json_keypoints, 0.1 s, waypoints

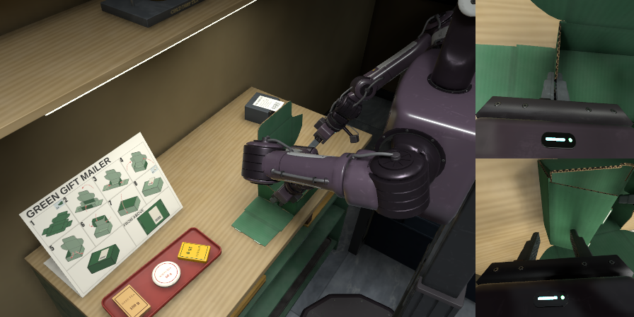R 395 -289 112, 44 20 -87, 3 97 23, 55. L 428 -69 33, 51 -8 -85, -15 -99 0, 3. Base. Camera 64 793 1076, 37 -63 -68, -87 -50 -1
{"right": {"points": [341.8, -312.4, 217.3, 393.9, -325.2, 103.7, 396.4, -252.7, 121.2]}, "left": {"points": [366.8, -59.5, 135.4, 426.7, -80.3, 32.9, 430.0, -57.9, 32.8]}, "base": [0.0, 0.0, 0.000]}

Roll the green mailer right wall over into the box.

{"right": {"points": [345.1, -293.5, 183.9, 396.5, -310.5, 70.4, 400.0, -237.1, 85.9]}, "left": {"points": [364.9, -58.6, 131.0, 426.4, -78.3, 29.4, 429.2, -58.5, 29.2]}, "base": [-0.2, 0.3, 0.000]}
